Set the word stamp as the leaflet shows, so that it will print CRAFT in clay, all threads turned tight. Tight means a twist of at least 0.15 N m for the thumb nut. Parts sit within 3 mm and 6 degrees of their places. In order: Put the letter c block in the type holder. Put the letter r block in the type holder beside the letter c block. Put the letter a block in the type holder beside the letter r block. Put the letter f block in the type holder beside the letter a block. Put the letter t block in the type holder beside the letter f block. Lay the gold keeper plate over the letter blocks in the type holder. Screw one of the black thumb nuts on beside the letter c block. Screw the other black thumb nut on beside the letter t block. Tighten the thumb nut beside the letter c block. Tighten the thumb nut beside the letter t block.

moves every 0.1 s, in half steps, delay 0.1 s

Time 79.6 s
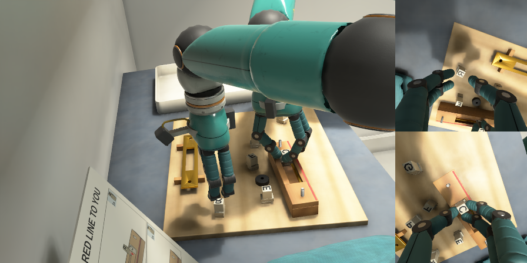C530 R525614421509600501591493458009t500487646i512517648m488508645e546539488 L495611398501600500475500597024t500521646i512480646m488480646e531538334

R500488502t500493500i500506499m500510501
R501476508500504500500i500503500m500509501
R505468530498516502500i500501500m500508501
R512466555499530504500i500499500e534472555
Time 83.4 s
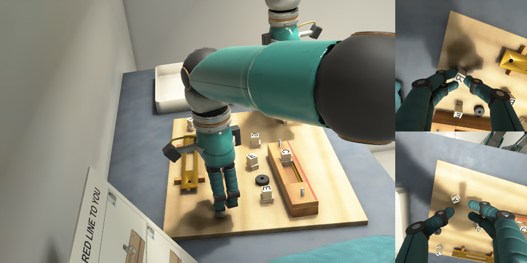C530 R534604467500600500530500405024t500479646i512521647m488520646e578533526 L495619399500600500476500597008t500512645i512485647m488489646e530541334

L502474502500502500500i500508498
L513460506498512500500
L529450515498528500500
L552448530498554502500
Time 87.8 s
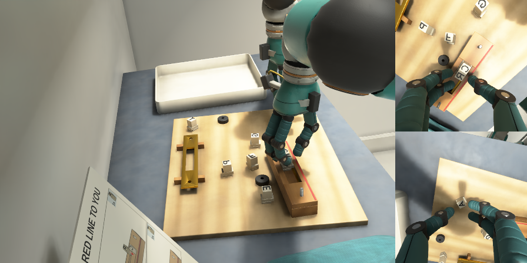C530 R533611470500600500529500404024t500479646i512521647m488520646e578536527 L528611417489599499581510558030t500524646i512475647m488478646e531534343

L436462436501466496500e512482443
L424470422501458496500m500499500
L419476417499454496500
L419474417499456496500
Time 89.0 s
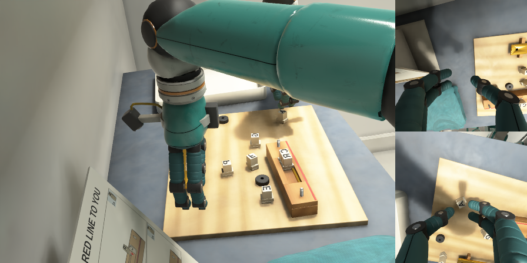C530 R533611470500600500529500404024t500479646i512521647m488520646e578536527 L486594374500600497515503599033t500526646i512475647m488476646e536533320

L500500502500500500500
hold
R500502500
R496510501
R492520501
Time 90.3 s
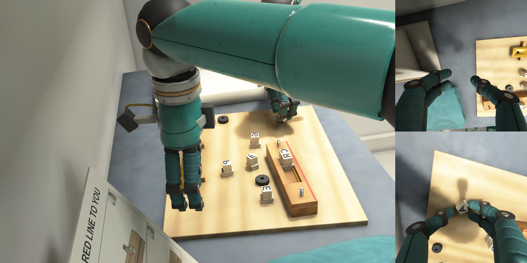C530 R532619470500600500529500404024t500479646i512521647m488520646e576539527 L486594374500600497515503599033t500526646i512475647m488476646e536533320

Rt500505500
Rt500505500i500495500m500496500
Rt500505500i500494500m500495500
Rt500505500i500495500
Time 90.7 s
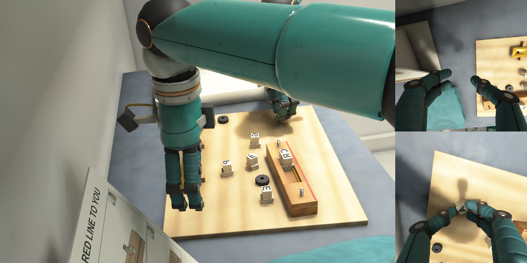C530 R532619470500600500529500404015t500484646i512516647m488516646e576539527 L486594374500600497515503599033t500526646i512475647m488476646e536533320

Rt500505500i500494500m500495500
Rt500501499i500498499m500498500
Rt500504498i500496498m500499499
R500500500t500506497i500494497m500498499
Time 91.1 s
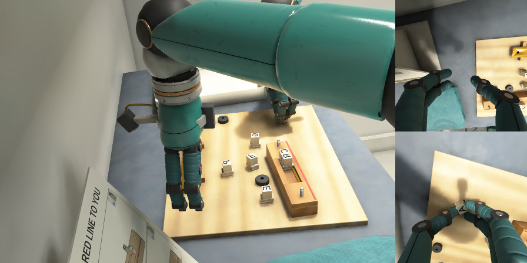C530 R532619470500600500529500404010t500486646i512514648m488512646e576539527 L486594374500600497515503599033t500526646i512475647m488476646e536533320

R500488500
R499472496500498500500
R497456482500492500500i500493498e498474488
R495448460500484498500e484472478
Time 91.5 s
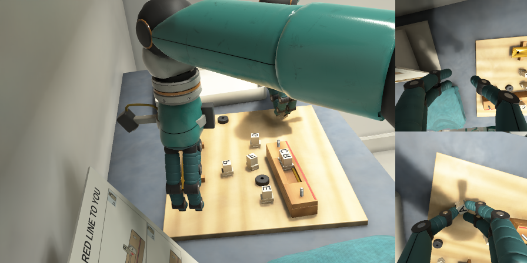C530 R532615470500600500530500405008t500487645i512514647m488510646e576538527 L486594374500600497515503599033t500526646i512475647m488476646e536533320

R492450428500470498500e458478459
R489458402500460498500e441476439
R489476388499454496500
R490492384497452496500
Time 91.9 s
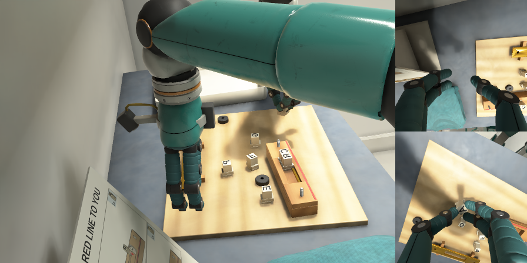C530 R530605453501600500552499414008t500487645i512514647m488510646e568533518 L486594374500600497515503599033t500526646i512475647m488476646e536533320

R490500384497452496500
R488500384497452496500
R489500388499454496500e446502402
R490502396500458498500
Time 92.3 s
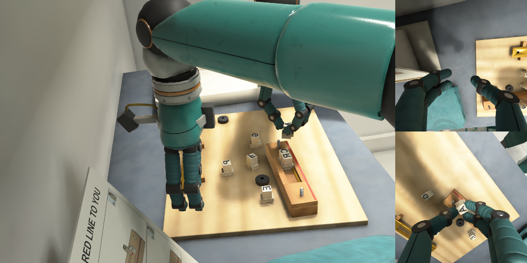C530 R528605428505600500579496438008t500487645i512514647m488510646e553533499 L486594374500600497515503599033t500526646i512475647m488476646e536533320

R493502422498468498500
R496504452498480498500 L500500500
R499502480500490500500
R499500494
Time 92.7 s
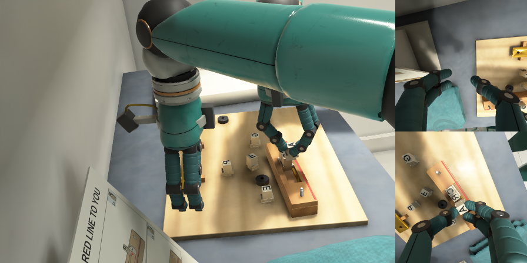C530 R526605413507600501590494456008t500487645i512514647m488510646e546534483 L486594374500600497515503599033t500526646i512475647m488476646e536533320

hold
R500500500498500500500
hold
R500502502
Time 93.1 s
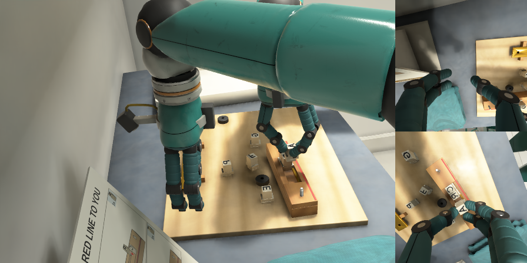C530 R526605413506600500590494457008t500487645i512514647m488510646e546534482 L486594374500600497515503599033t500526646i512475647m488476646e536533320

R496512501501496492500
R490524502501494484500
R490526502501496482500
R492522501502498486500
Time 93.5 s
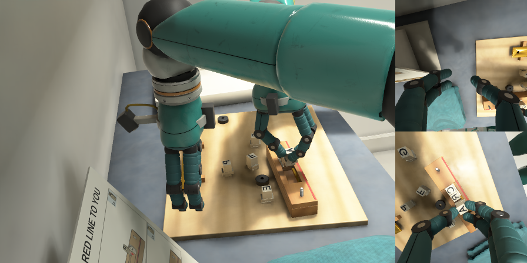C530 R525609413516599501590486459008t500487645i512514647m488510646e544539480 L486594374500600497515503599033t500526646i512475647m488476646e536533320

R498518500
R500514500
R499508504500500500500
R495504507
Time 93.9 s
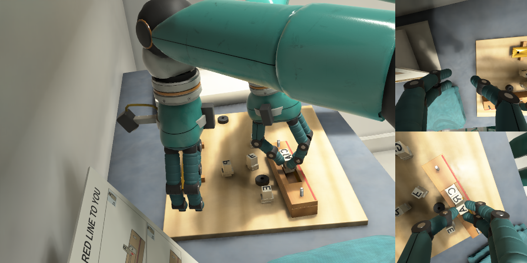C530 R525612413519598502590483460008t500487645i512514647m488510646e543541480 L486594374500600497515503599033t500526646i512475647m488476646e536533320

hold
R500502502501500504500
R504504501500500510500t500504499i500492497
R506506501499500516500
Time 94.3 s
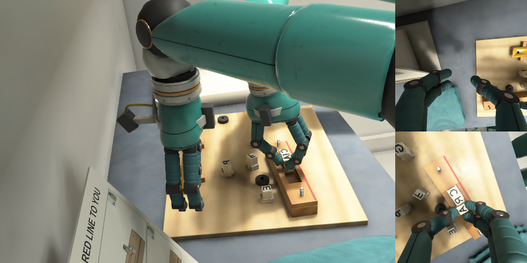C530 R524612414517599502590485460008t500487645i512514647m488510646e543541480 L486594374500600497515503599033t500526646i512475647m488476646e536533320

R504508501498500514500
R504508501498500511500
R502506500
R500502500500500502500
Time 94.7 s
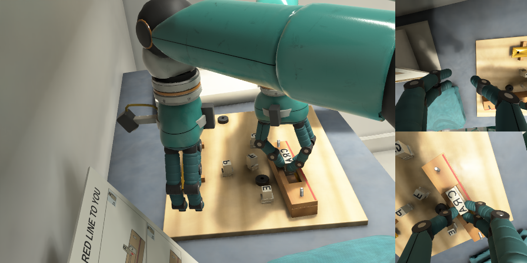C530 R525614414507600500591493460008t500487645i512514647m488510646e544539482 L486594374500600497515503599033t500526646i512475647m488476646e536533320

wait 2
Rt500502500i500496499
Rt500499500i500499500
Rt500498500i500501500m500502500
Rt500497500i500503500m500503500
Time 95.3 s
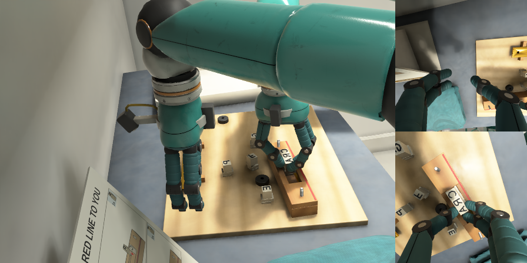C530 R525614414507600501591494460008t500487646i512515647m488510646e544539482 L486594374500600497515503599033t500526646i512475647m488476646e536533320

Rt500496500i500504500m500505500
Rt500493500i500506500m500507501
Ri500504499m500506501
Ri500502499m500505501
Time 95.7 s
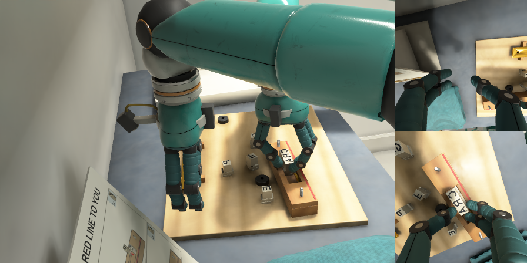C530 R525614414507600501591494460017t500483646i512518648m488514646e544539482 L486594374500600497515503599033t500526646i512475647m488476646e536533320

Rt500499500
hold
R500492500500498500500
R498478502500494500500m500501500
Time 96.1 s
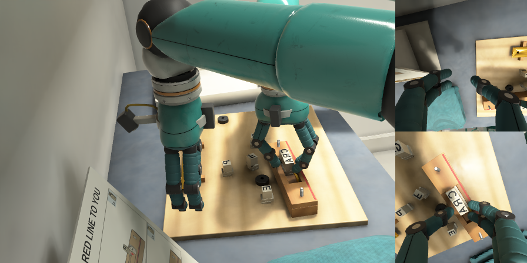C530 R525614414507600501592494461024t500479646i512520647m488519647e544539482 L486594374500600497515503599033t500526646i512475647m488476646e536533320

R495470507500476502500
R488472514500448502500
R483482519498422502500e504498511
R480494524496404503500
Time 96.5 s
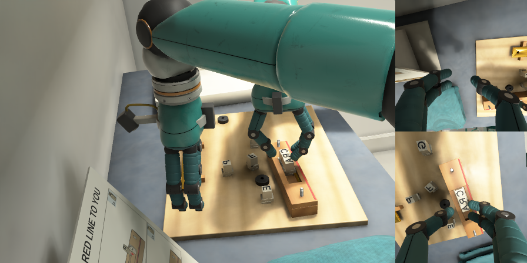C530 R523608417505600502600495495024t500479646i512520647m488520647e545538484 L486594374500600497515503599033t500526646i512475647m488476646e536533320

R478498528499394504500
R478500528499390504500
R478500528496390503500
R477502528496392501500e505518528
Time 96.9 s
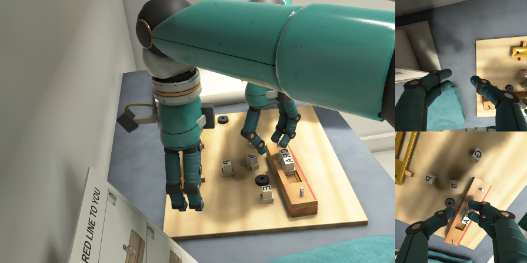C530 R518608423500600503573498568024t500479646i512520647m488520647e546542490 L486594374500600497515503599033t500526646i512475647m488476646e536533320

R477502528496394501500e506512525
R478500526496398501500
R483506519498418500500
R490516512500448500500
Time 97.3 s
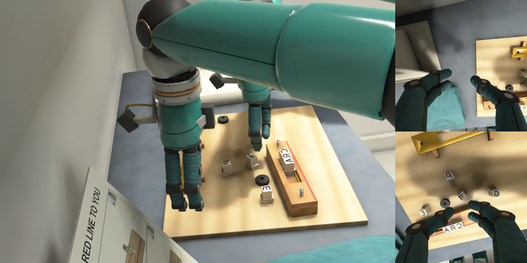C530 R514608428499600500516500599024t500479646i512520647m488520647e547544494 L486594374500600497515503599033t500526646i512475647m488476646e536533320

R495518505500474498500
R498510502
hold
hold
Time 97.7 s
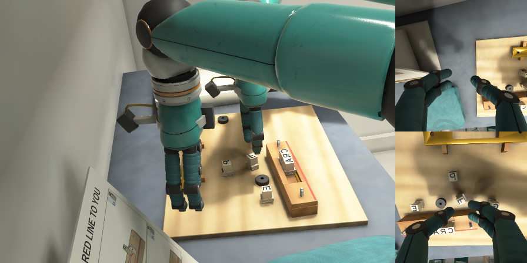C530 R513611429500600500499500600024t500479646i512520647m488520647e547547495 L486594374500600497515503599033t500526646i512475647m488476646e536533320

hold
R498510498500502502500
R493520497
R495524497500502500500
R497524496
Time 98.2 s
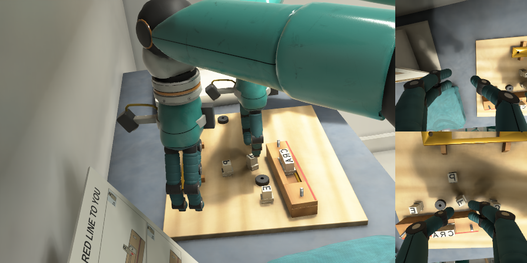C530 R512613429500600500500500600024t500479646i512520647m488520647e546548495 L486594374500600497515503599033t500526646i512475647m488476646e536533320

R500524500
R500524500
R500514500
hold
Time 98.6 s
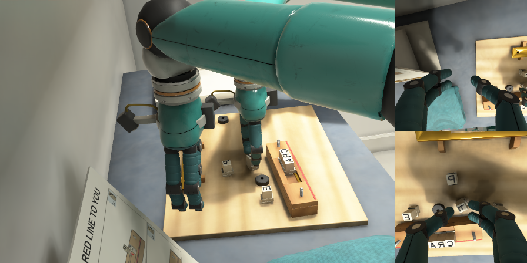C530 R512618429500600500501500600024t500479646i512520647m488520647e546551494 L486594374500600497515503599033t500526646i512475647m488476646e536533320

R500500500
hold
Rt500505500i500496500m500496500
Ri500495500m500495500
Rt500505500i500495500m500495500
Rt500505500i500495500m500495500
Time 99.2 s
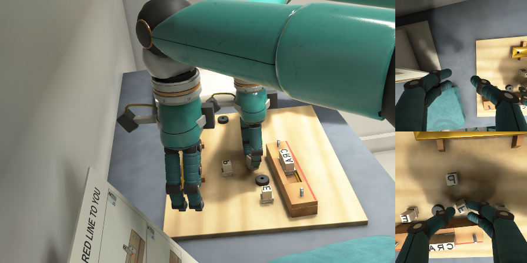C530 R512619428500600500501500600017t500483646i512517647m488517647e546551494 L486594374500600497515503599033t500526646i512475647m488476646e536533320

Rt500505500i500495500m500495500
Rt500505500i500495500m500495500
Rt500502499i500498499m500499499
Rt500505498i500496498m500498499
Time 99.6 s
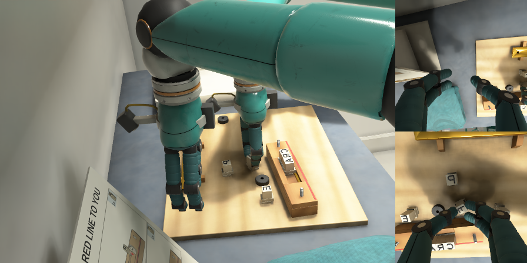C530 R512619428500600500501500600009t500486646i512514647m488511647e546551494 L486594374500600497515503599033t500526646i512475647m488476646e536533320

R500498500t500505497
R500484500t500506498i500494498m500497499
R500466500500504500500i500493498
R505450493500524500500
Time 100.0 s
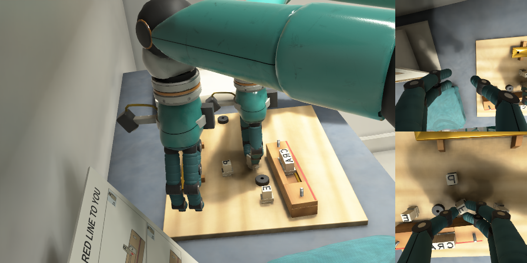C530 R512617428500600500501500600007t500488645i512515647m488510645e546549495 L486594374500600497515503599033t500526646i512475647m488476646e536533320

R511444484502548500500
R520452472502576500500e500460476
R524466465502598500500e499460470
R528482463504608499500e496470466
